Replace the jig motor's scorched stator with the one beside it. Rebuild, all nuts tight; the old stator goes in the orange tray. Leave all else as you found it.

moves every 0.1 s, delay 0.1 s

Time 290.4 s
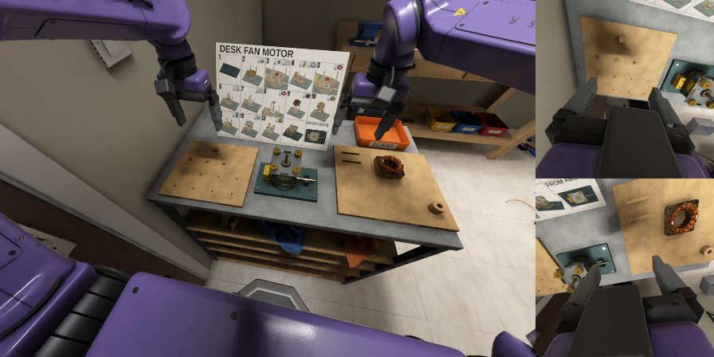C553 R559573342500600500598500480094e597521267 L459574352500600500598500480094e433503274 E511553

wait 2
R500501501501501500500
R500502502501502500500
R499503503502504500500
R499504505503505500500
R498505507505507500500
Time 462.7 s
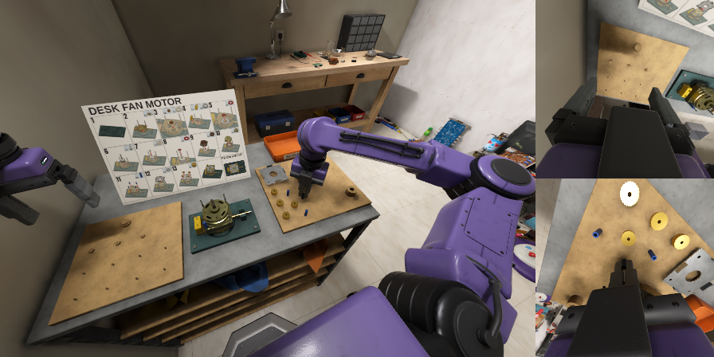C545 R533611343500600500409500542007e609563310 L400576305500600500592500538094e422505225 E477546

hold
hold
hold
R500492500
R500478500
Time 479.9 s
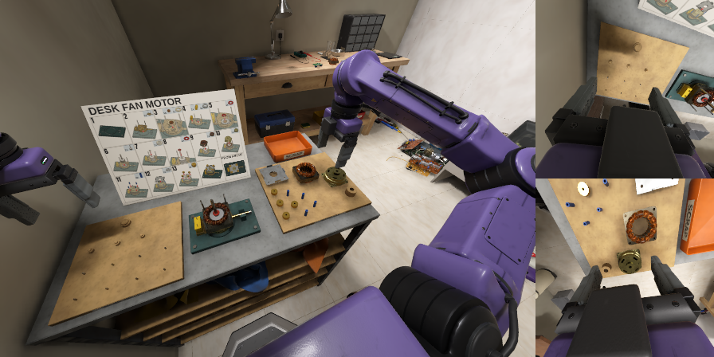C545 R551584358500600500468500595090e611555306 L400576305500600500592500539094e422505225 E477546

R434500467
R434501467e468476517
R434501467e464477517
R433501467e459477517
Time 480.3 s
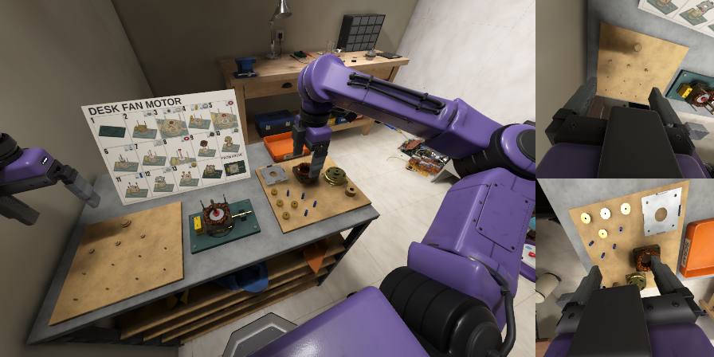C545 R528583347500600500468500595090e603547311 L400576305500600500592500538094e422505225 E477546

R433500467e455476516
R433501467e452477515
R433501467e448478513
R433501468e445480510
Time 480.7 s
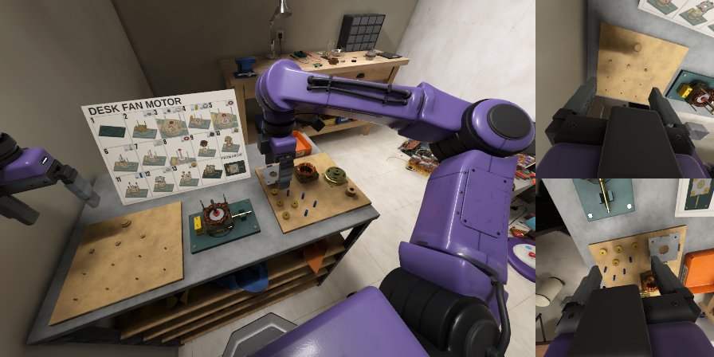C545 R507583337501600500468500595090e589539316 L400576305500600500592500539094e422505225 E477546

R433500468e442481507
R433500467e440483504
R433502467e439486501
R434505468e438491499
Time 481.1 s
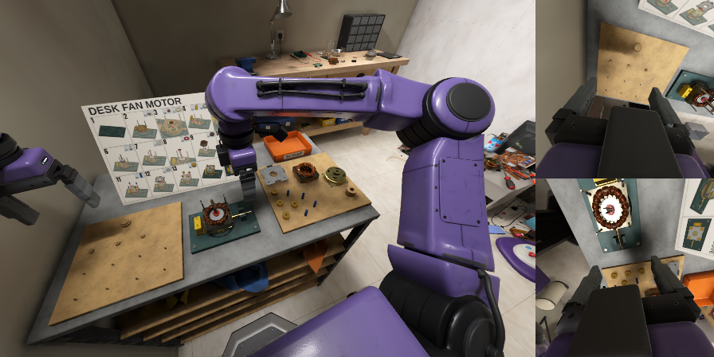C545 R486583327501600500468500595090e572532319 L400576305500600500592500539094e422505225 E477546

R445516473e448499501
R463531482e465508505
R481542491e481515510
R493547498500500501500e492518512
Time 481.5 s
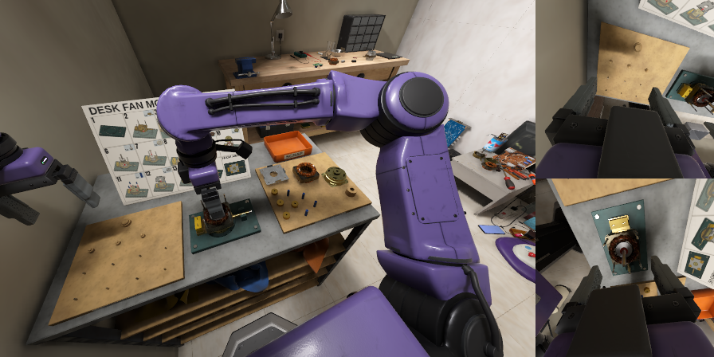C545 R470589319501600500468500595090e555531319 L400576305500600500592500539094e423505226 E477546

R498545500e496518512
R499540500e498517510
R500531500
hold
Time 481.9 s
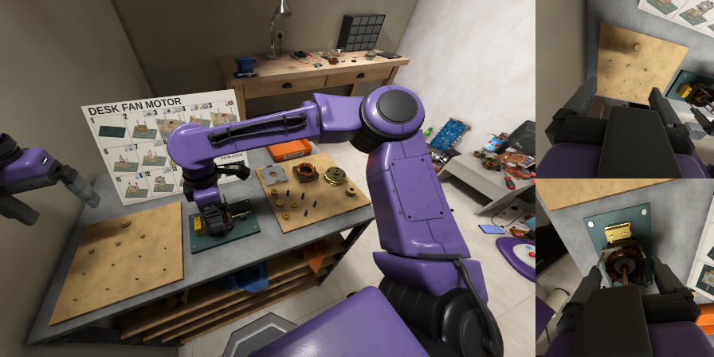C545 R469603319500600500468500595090e552536322 L400576305500600500592500538094e422505225 E477546

hold
hold
R500501500
hold
hold
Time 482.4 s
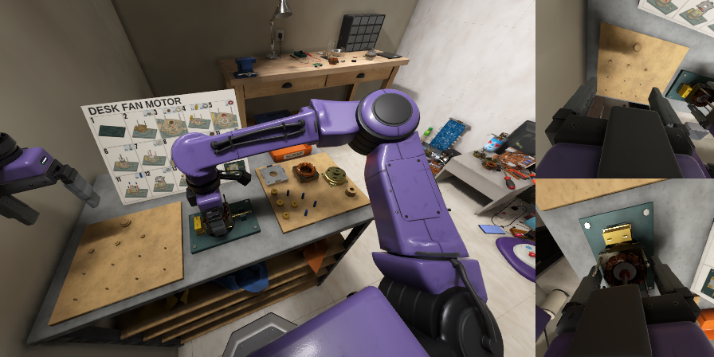C545 R469606319500600500468500595090e552538323 L400576305500600500592500539094e422505225 E477546

R500500500500500500460
R500500500500500500460
R500500500500500500460
R500500500500500500490
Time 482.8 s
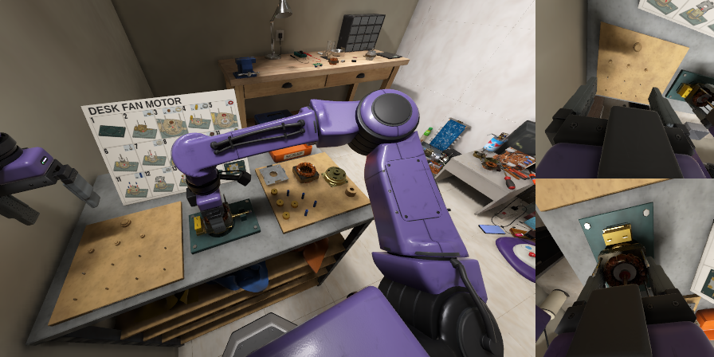C545 R469606319500600500468500595073e552538323 L400576305500600500592500538094e422505225 E477546

R500495500500500500490
R500486500500500500490
R500473500
R500461499
R500452499e503483490
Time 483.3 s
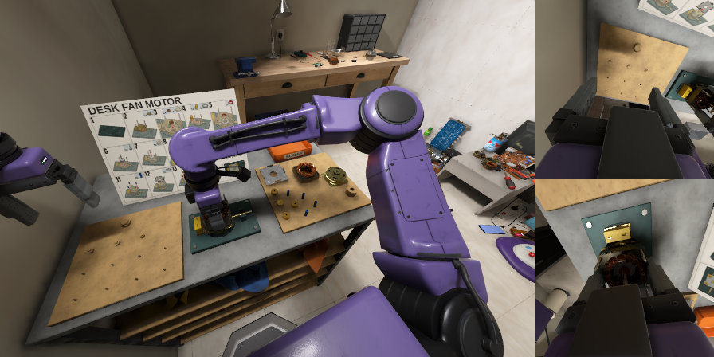C545 R469603319500600500468500595073e552537322 L400576305500600500592500538094e423505225 E477546

R500449499
R500450500
R500451500
R500460500
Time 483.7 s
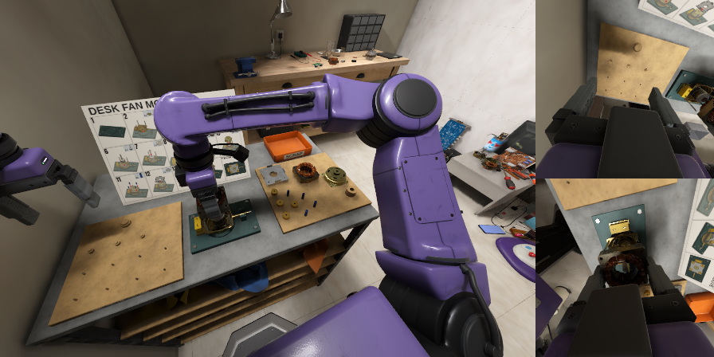C545 R469587319500600500468500595073e553531319 L400576305500600500592500538094e422505225 E477546

R500473499
hold
hold
hold
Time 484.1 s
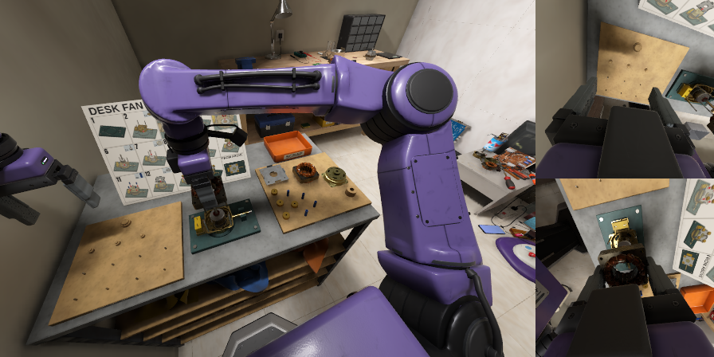C545 R469579319500600500468500595073e553527316 L400576305500600500592500538094e422505225 E477546

hold
hold
R510498515500507500500
R520499532500515500500e518504504
R530499548500523500500e526506505
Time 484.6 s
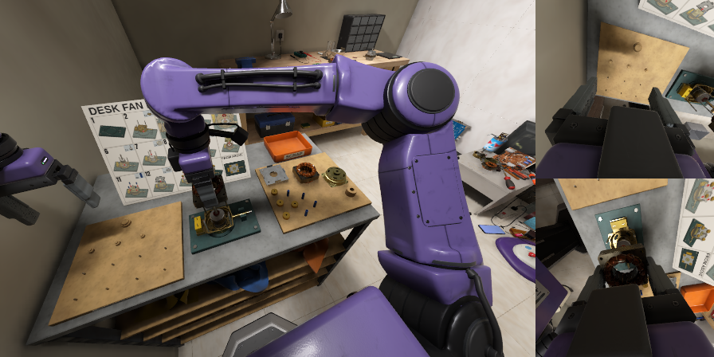C545 R470579321500600500471500596073e553527316 L400576305500600500592500538094e423505226 E477546

R536499556500527500500
R538498559500528500500
R538498560500529500500
R538498560501529500500e519506503
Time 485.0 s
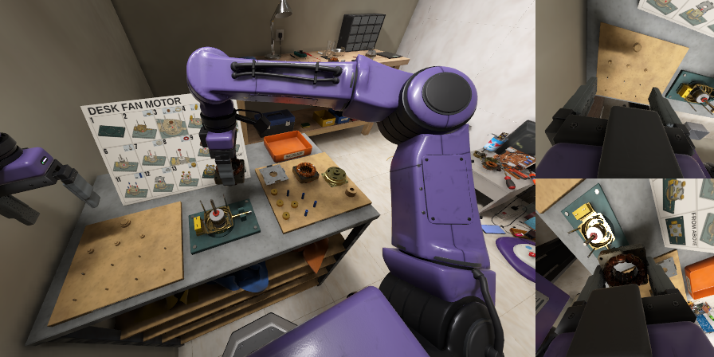C545 R481579338500600500499500600073e561529317 L400576305500600500592500538094e422505225 E477546

R538498560501529500500
R539498561501529500500
R539499561500529500500
R539498560500529500500
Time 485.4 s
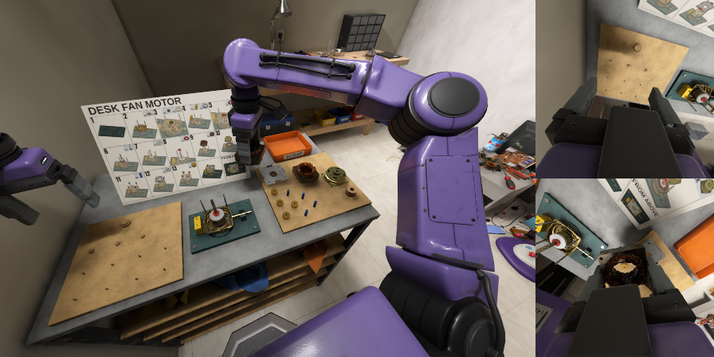C545 R493579357500600500530500595073e567530318 L400576305500600500592500538094e422505225 E477546

R538498560500529500500e499508506
R538498560501530499500e494510508
R538498560501530499500
R538498560501529499500
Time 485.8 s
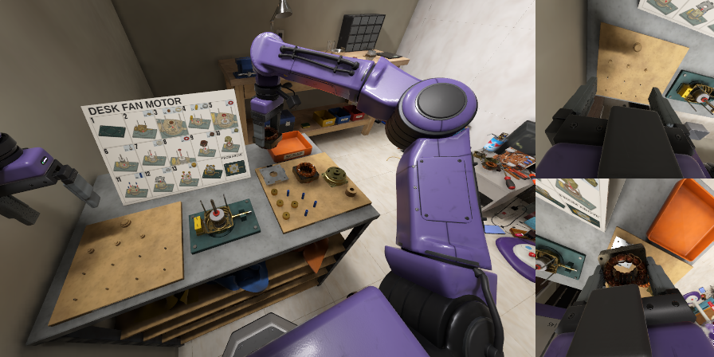C545 R505579376500600499559501581073e567533320 L400576305500600500592500538094e422505225 E477546

R538499560501529500500
R536502558501529500500
R534507555501530500500
R526522543501527500500
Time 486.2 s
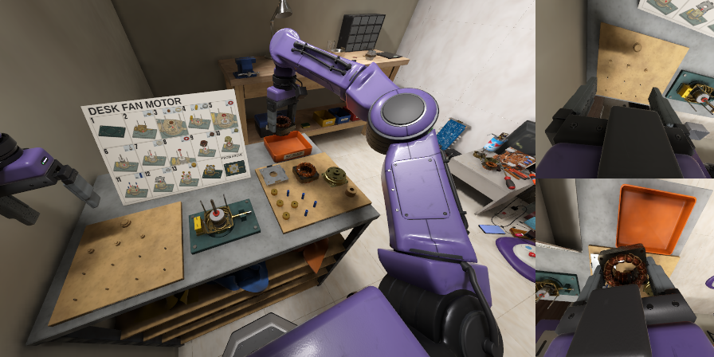C545 R517579395500600499581501558073e560538323 L400576305500600500592500538094e422505225 E477546

R518540529501523499500
R509550516501517499500
R504551507501512500500
R501538502e514509504
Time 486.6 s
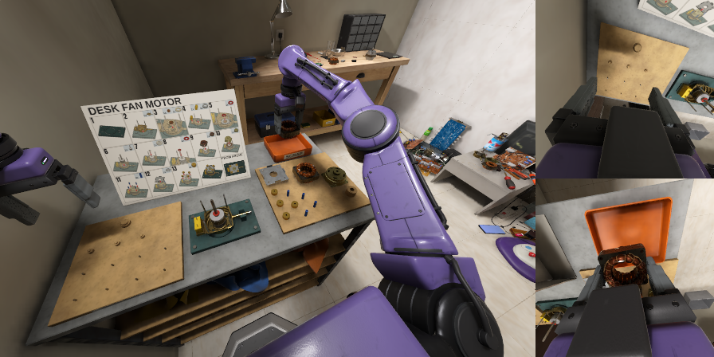C545 R523591405500600500593500536073e554546327 L400576305500600500592500538094e422505225 E477546

R500522499
R499508498500501500500
hold
hold
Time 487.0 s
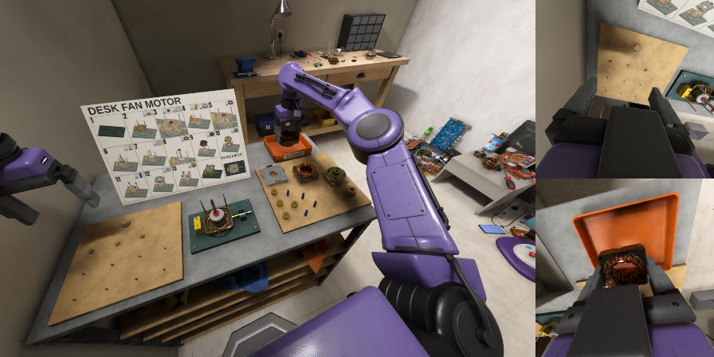C545 R523599405500600500595500532073e557548328 L400576305500600500592500539094e422505225 E477546

hold
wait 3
R499497498
hold
hold
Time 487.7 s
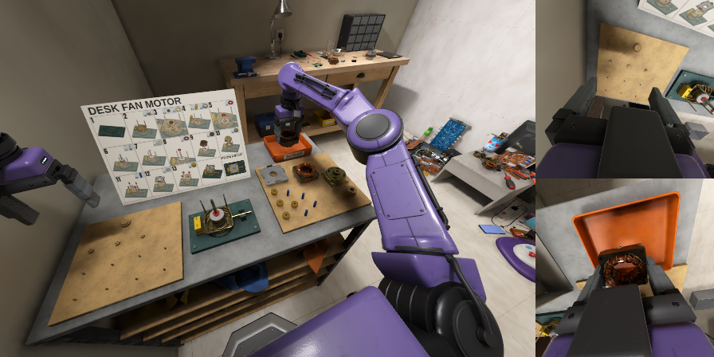C545 R523600405500600500595500532073e557549328 L400576305500600500592500538094e422505225 E477546

hold
R500507499
R500516499
R500525499
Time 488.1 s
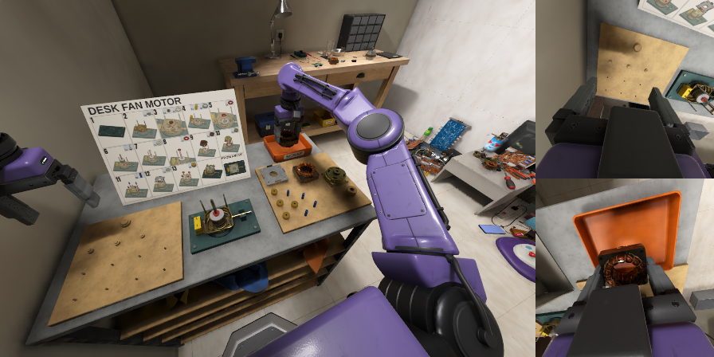C545 R523600405500600500595500532073e557548328 L400576305500600500592500538094e422505225 E477546

R501528499
R500525499
R500518499
R500510499
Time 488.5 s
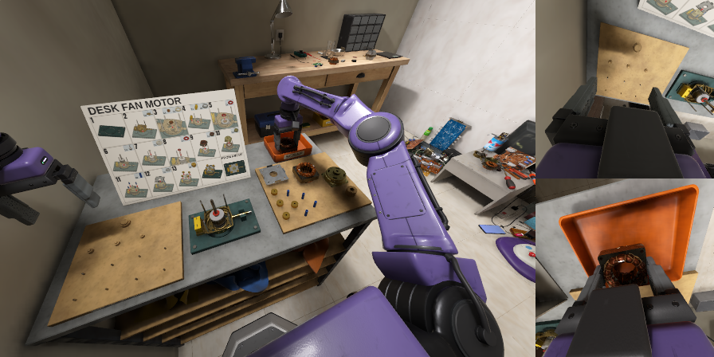C545 R523609405500600500595500532073e559550329 L400576305500600500592500538094e422505225 E477546

hold
hold
hold
R500500499500500500511
hold
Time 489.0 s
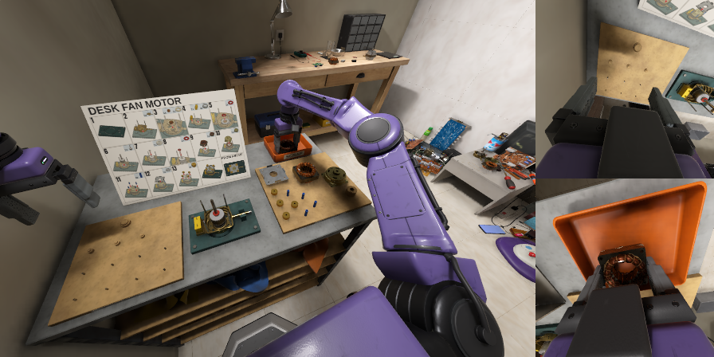C545 R523611405500600500595500532073e559551329 L400576305500600500592500538094e422505225 E477546

hold
hold
R500498500
R500487500
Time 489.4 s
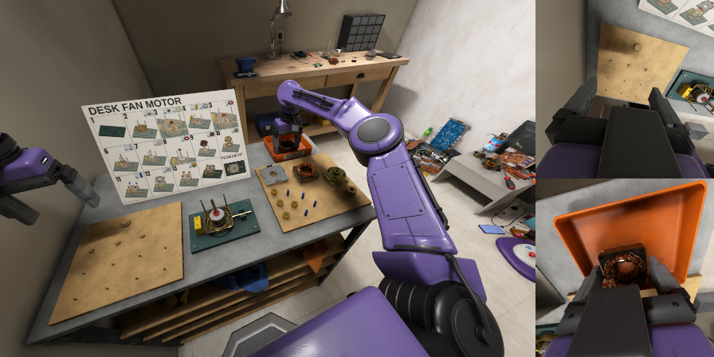C545 R523611405500600500595500532084e560551329 L400576305500600500592500538094e422505225 E477546

R500473500500499500500
R500460500500496500500
R501454497500490500500
R506460483500473500500e521480491
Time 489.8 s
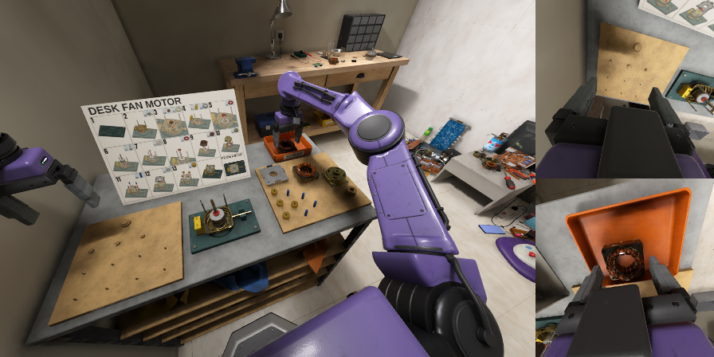C545 R523603405500600500594500534084e559549329 L400576305500600500592500538094e422505225 E477546

R512469466500455500500e548477486
R519481448500439500500e572480480
R522490436500430500500e580490476
R524496430500426500500e580502474
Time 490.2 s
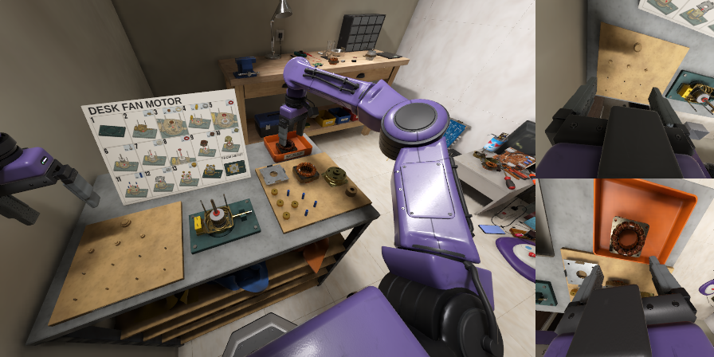C545 R527594395500600500568500573084e569543325 L400576305500600500592500538094e422505225 E477546

R523499428500425500500e573513474
R522501433499429500500e563520475
R519503442499437500500
R514503460499456499500
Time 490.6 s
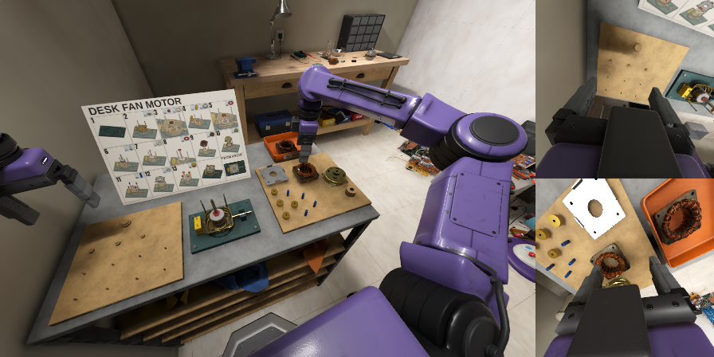C545 R534594373500600501496499600084e593545317 L400576305500600500592500538094e422505226 E477546

hold
R503501491
hold
hold
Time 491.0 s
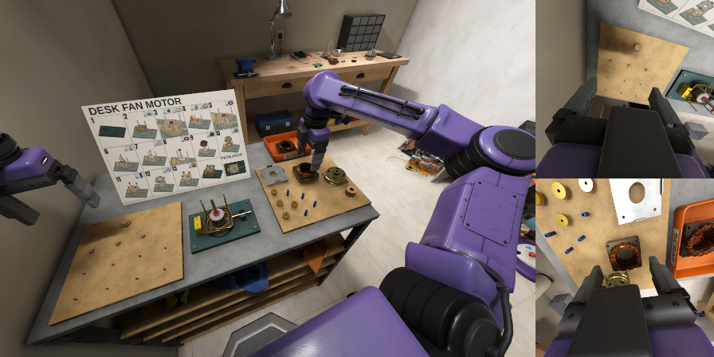C545 R537594366500600501467499594084e601549313 L400576305500600500592500538094e422505225 E477546

R500500499
R500501499500500500504
R501510500
R502520502
R502530502
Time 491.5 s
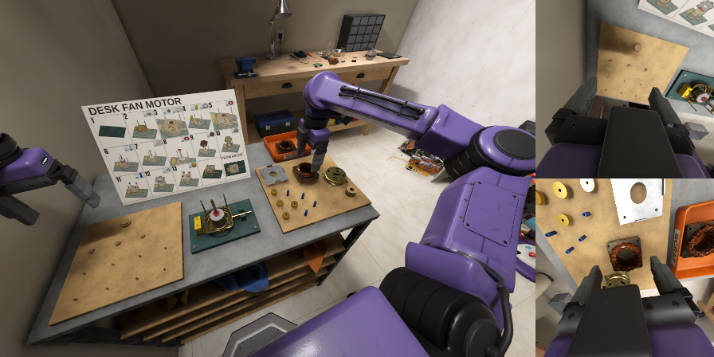C545 R537595365500600500467500594088e602549313 L400576305500600500592500538094e422505225 E477546

R501535502
R500533500
R500527500
R500518499
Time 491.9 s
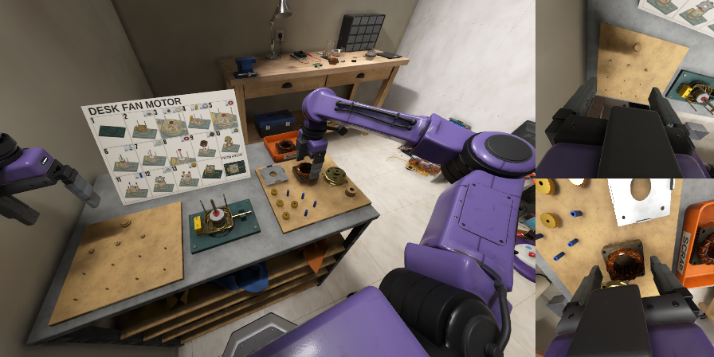C545 R537605366500600500467500594088e602552313 L400576305500600500592500538094e422505225 E477546

hold
hold
hold
hold
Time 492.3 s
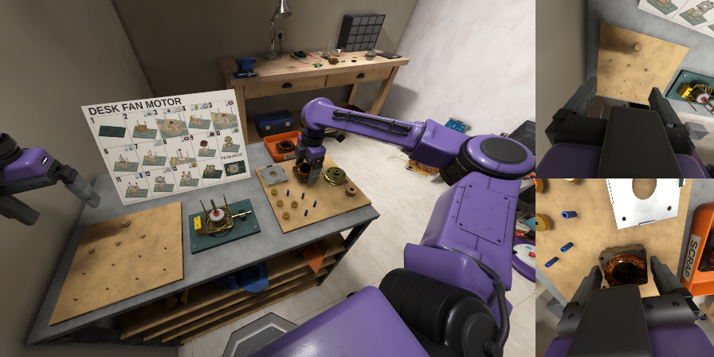C545 R537609366500600500467500594088e603554314 L400576305500600500592500538094e422505225 E477546

hold
hold
R500500501
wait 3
R500500500500500500460
R500500500500500500460
R500500500500500500460
hold
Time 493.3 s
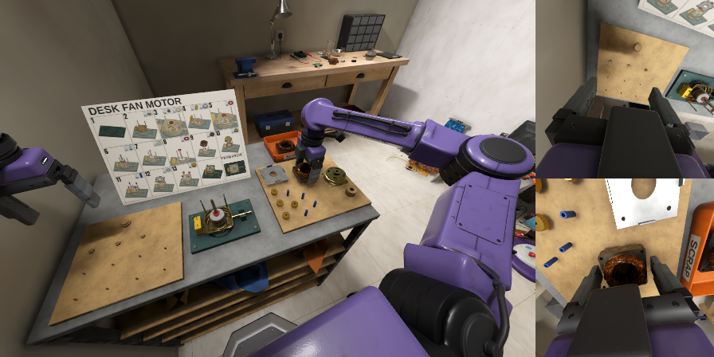C545 R537610366500600500467500594088e603554314 L400576305500600500592500538094e422505225 E477546

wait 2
R500500500500500500490
R500500500500500500490
R500497500500500500490
R500483500
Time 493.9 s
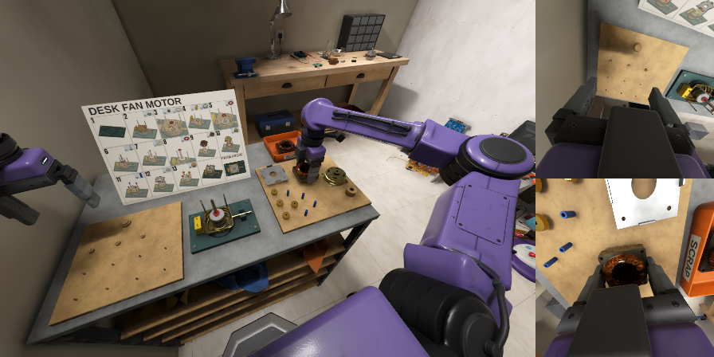C545 R537610366500600500467500594073e603554314 L400576305500600500592500538094e422505225 E477546

R500466500e498491498
R500446500e495483497
R498434499e492478497
R492428494e487472497
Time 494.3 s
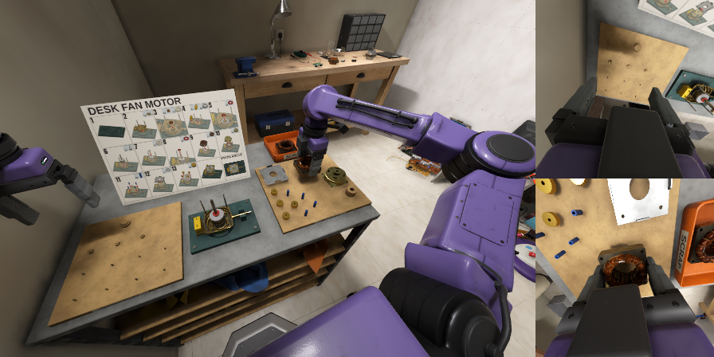C545 R537600366500600500467500594073e602551313 L400576305500600500592500538094e422505225 E477546

R483432488
R468449478
R455469468
R445485461
